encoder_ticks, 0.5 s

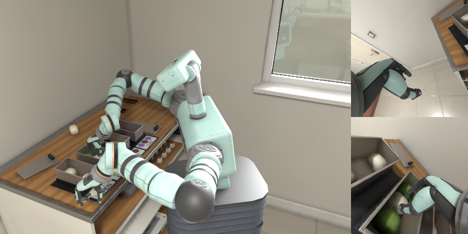R joints 109 59 -96 121 98 -105 154, 501 -155 76, 0 1 -100, 85 -53 0, 17, tips 13 18 104, 13 59 105, 6 36 61. L joints 117 99 -91 132 101 -78 85, 461 271 184, 0 0 -100, -100 0 0, 26, tips 13 -13 105, 12 -65 105, 6 -37 62. Torso joints 195. Base. Camera 288 990 849, -12 -88 -47, -99 14 -1
3291,2715,956,3424,3159,853,3797,17,13,18,104,13,59,105,6,36,61,3379,3169,1008,3549,3197,1162,3018,26,13,-13,105,12,-65,105,6,-37,62,195,0,0,2048

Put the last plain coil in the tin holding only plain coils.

3312,2784,998,3425,3183,871,3674,21,13,16,104,13,62,105,6,36,62,3379,3168,1008,3548,3197,1161,3019,25,13,-12,105,12,-64,105,6,-37,62,195,0,0,2048
